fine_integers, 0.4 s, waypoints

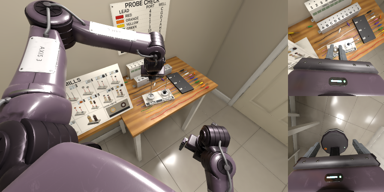R 371 -57 90, 0 0 -100, 0 -100 0, 110. L 590 298 222, 48 28 -83, 50 -87 0, 15. Base. Head 33 49. Camera 121 44 676, 54 36 -76, 55 -84 0
37119,-5665,9001,31397,3,-31,11000,59009,29795,22200,-27706,-7425,-8470,1539,0,0,0,5788,8585

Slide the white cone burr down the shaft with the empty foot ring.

37110,-5663,8998,31386,2,-27,11000,59108,29568,20708,-27731,-7428,-8495,1288,-11,17,2,5782,8587
